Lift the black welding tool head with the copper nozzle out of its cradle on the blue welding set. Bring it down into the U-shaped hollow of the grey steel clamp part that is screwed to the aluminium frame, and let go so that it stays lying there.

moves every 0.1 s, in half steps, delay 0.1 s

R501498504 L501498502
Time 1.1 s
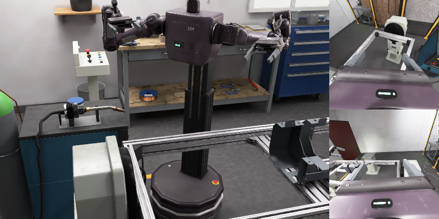C527 R461594639546511412411504455110e423639752 L603615598438550439438517577110e660621703

R497504505502502499500
R490514507504508499500
R480524510506514498500
R473534513509518495500 L499498504
R466544517511524495500
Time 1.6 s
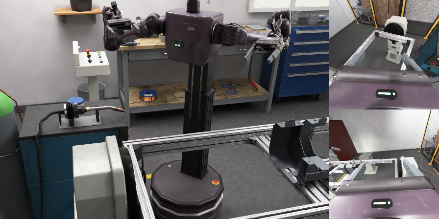C527 R458598640539514409408506462110e423640755 L603615598438550439438517577110e660621703

R458554519515530495500
R456560520517532495500
R455562523517534493500
R453564523517534493500
R453562523517534493500
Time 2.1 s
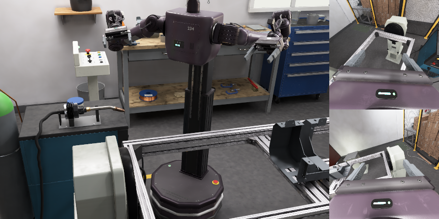C527 R446614645513526404402516491110e428643766 L603615598438550439438517577110e660621703

R455562523517534495500
R455562524517532495500
R453562525517532493500
R453564525517534493500
R454562527517534495500
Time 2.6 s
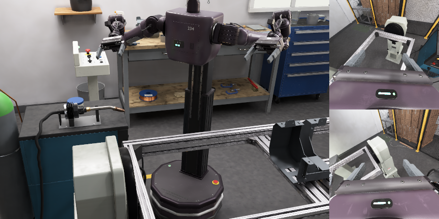C527 R433631650486541410405521525110e432646772 L603615598438550439438517577110e660621703

R454562527517534495500e495488506
R454562527517534495500e492484502
R455564529517534493500e490478501
R456562528517534493500e484472495
R457562530519532494500e477472488
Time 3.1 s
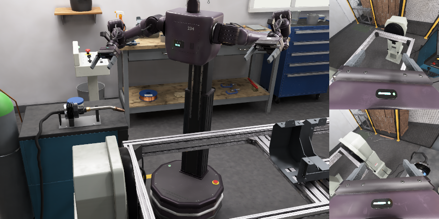C527 R421649657462556426420520557110e431643774 L603615598439550439438517577110e660621703

R457560530517532495500e476466482
R457562530517534493500e474464477
R455564531517534493500e479474467
R455564531517534493500e484494461
R457570530517534493500e486504456
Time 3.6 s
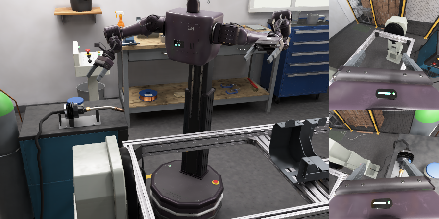C527 R408667665446569451443513581110e425634769 L603615598439550439438517577110e660621703

R456574528517532493500e487494458
R451582526517530495500e486486462
R449588524515528495500e492494467
R453586519511522495500e500508475
R462576512507516496500
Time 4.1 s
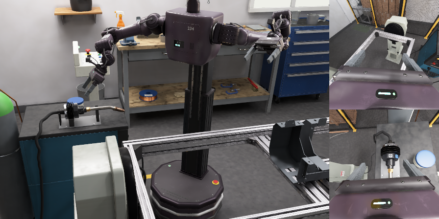C527 R395689671440577479470502595110e421633759 L603615598439550439438517577110e660621703

R473558506504508499500
R484542501502502499500
R492524500
R498510501500500500500
hold
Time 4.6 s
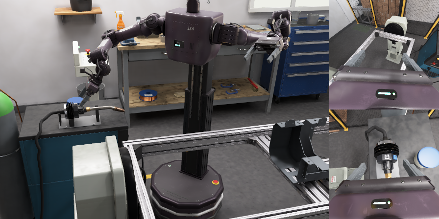C527 R389701672440579485475500597110e422636757 L603614598439550439438517577110e660621703

hold
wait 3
R501498504
hold
hold
hold
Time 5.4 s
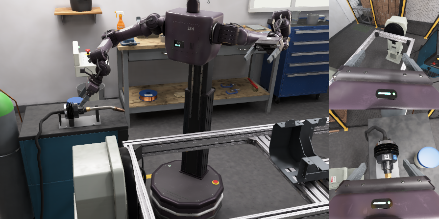C527 R389701672440579485475500597110e422636758 L603615598439550439438517577110e660621703

R490508503
R478518503
R465530501
R456540499
R456544499498498501500
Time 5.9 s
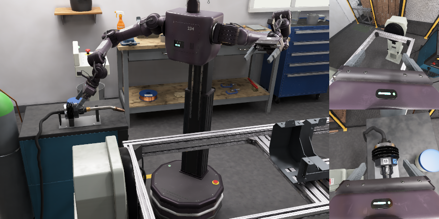C527 R383706671440579485476499597110e422636758 L603615598439550439438517577110e660621703

R461540497
R468536498
R475534495
R478528496
R484522497
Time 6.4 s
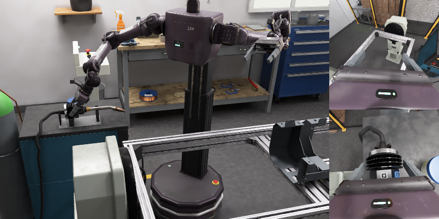C527 R373717670440579485475500597110e423638756 L603615598439550439438517577110e660621703

R489512499
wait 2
R503498501500500500460
R503498501500500500460
R500498500500500500460
hold
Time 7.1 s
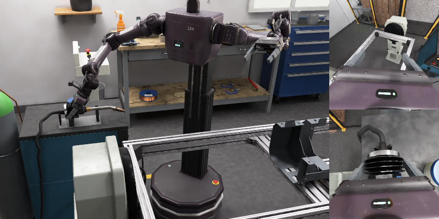C527 R371720670440579484475500597110e423639755 L603615598439550439438517577110e660621703

hold
R503498501500500500460
R503498501500500500490
R503498501500500500490
R503498501500500500490
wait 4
R503486501
R503472501
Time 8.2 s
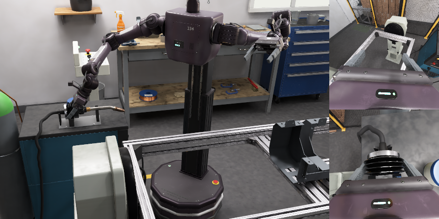C527 R371720670440579485475500597104e423639755 L602614598439550439438517577110e660621703

R503452501
R501432502498502501500
R508412504498502501500
R515402502500500500500 L508500506
R527398494501492497500
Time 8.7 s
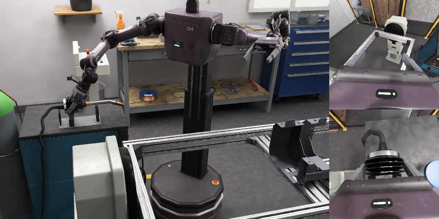C527 R372709669442580484473500596104e422636757 L602614598439550439438517577110e660621703

R541400485504484492500
R560416477505478490500
R575436472507474487500 L504502501
R583456472508470487500e492488473 L497506503501504502500
R583468470508468485500e489476472 L485510507499508503500
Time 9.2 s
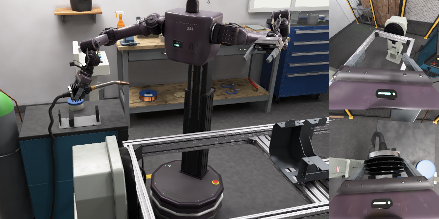C527 R384689666453586480457498590104e420632754 L602615598439550439438517577110e660621703

R583474470506466486500e490472474 L472514511497514503500
R583474472505466484500e490466474 L462520514499518504500
R584474474507466483500e489458470 L450526516499522504500
R584474474507468483500e489452466 L440532517497526505500
R586474473507468483500e492456463 L433536519498530507500
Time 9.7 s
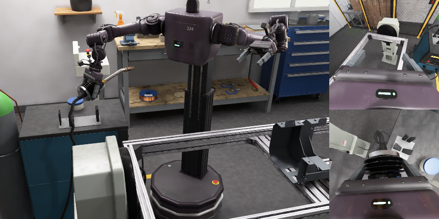C527 R406685658474594477432499573104e417624747 L592619601429548448449517584110e660623702

R584472474507466483500e496462459 L429536522498530507500
R584472474507466483500e498464454 L430536524496530508500
R583472476507468483500e501466456 L432536523496532508500
R583474478507468483500e503468451 L430536524498532507500
R583474478507466483500e507470448 L430536524498530507500
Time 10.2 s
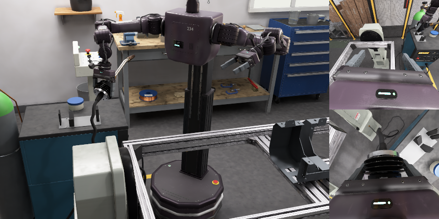C527 R427681652496598482413506549104e416614736 L572630606414542470474517595110e661624695

R583474478507466481500e507468450 L432536523498530507500
R581472479507468481500e511464448 L432534523498530507500
R579474479507468483500e514466445 L432536523498532507500
R579472479507468483500e521460441 L430536524496532508500
R578474482509468481500e527456439 L428538525496530508500
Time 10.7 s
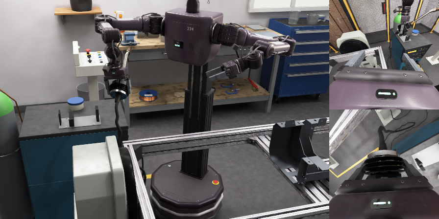C527 R449677645516598492404517522104e419605721 L552640611407536496503517598110e662620679

R578472482509468481500e531454440 L427538527498530507500
R576472482507468481500e539454437 L425536528497528505500
R575472485507468481500e544458438 L424536530497526505500
R575472485509468481500e551460436 L422534531497524505500
R573474486509470481500e558458438 L422532531497520505500
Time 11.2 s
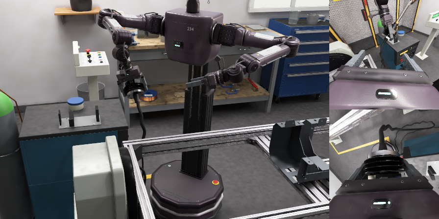C527 R471673639532594509405532494104e429594705 L531651617407530522529521594110e655613653

R565476486507474483500e562460443 L424532532499516504500
R555476489506476486500e556472451 L429528533499514503500
R546478494504480486500e549486457 L438520528499508503500
R539480496504484486500e542492466 L449514524499504503500
R529482499503488489500e537498470 L462510520
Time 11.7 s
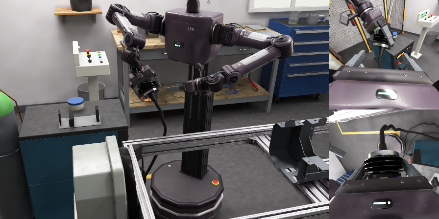C527 R487670635539589524414545475104e443586691 L511660624411528536542523588110e639608632

R521484500501490491500e530498476 L473504515500500500500
R511488503e521498485 L487500511
R503490503501500496500e512498492 L495498506
hold
hold
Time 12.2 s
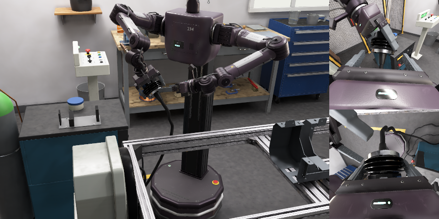C527 R492668634542586529419550470104e448585687 L504662627411527537543523587110e633608627

hold
hold
R500490508 L502498506
R501490510 L502496508
hold
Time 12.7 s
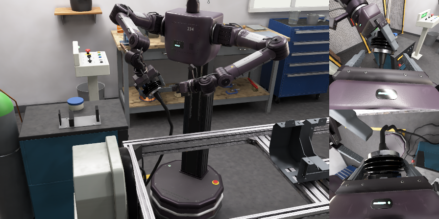C527 R492668634542586529418550470104e448585688 L504662627411527537543523587110e633608627

hold
hold
hold
hold
hold
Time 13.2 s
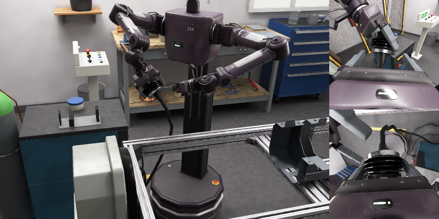C527 R492669634542586529418550470104e447585688 L504661627411527537543523587110e633608627

hold
L490502509497502499500
L477506513495504497500
L464510518493504498500
L458512519493504498500
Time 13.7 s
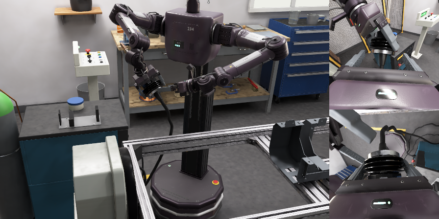C527 R492668634542586529418550470104e447585688 L502662628412529537544524586110e631607625

L460512521
L464510520
R502488506 L469510520
L472508517
L474506517
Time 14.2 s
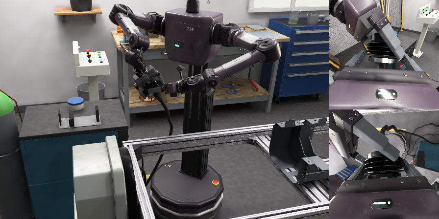C527 R492669634542586529418550470104e447585688 L491666632413531538546526585110e620609619

L478506515
L487502511
hold
hold
L501498504498500501460
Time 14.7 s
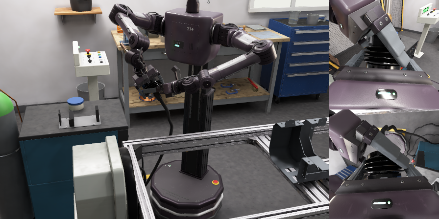C527 R492668634542586529418550470104e447585688 L486668634413531538546526585110e616610617

L501498504498500501460
L501498504500500500460
hold
L499500504500500500460
L501500504500500500490
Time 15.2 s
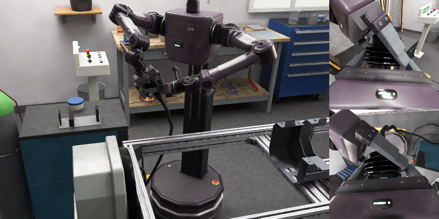C527 R492668634542586529418550470104e447585688 L487667634413530538546526585104e616610617

L502498506500500500490
L502498506500500500490
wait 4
R502498506500500500510
hold
L499496504
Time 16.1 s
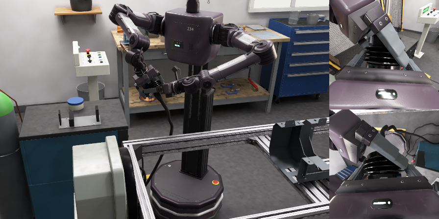C527 R492669634542586529418549470104e447585688 L487668634413530538546526585104e616610617

R499492504 L499492503499500498500
hold
hold
R497500505 L499488504
R492500502
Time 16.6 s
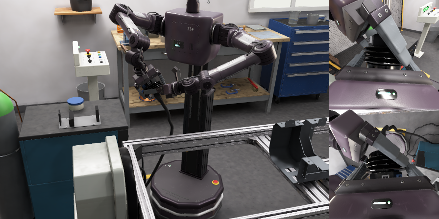C527 R492668634542586529418550470110e447585688 L487669634413531538546526585104e616610617

R487494500 L501490504
R487484500
R486470496e524472495
R481460493e532462494
R472452486500502500500 L506492500
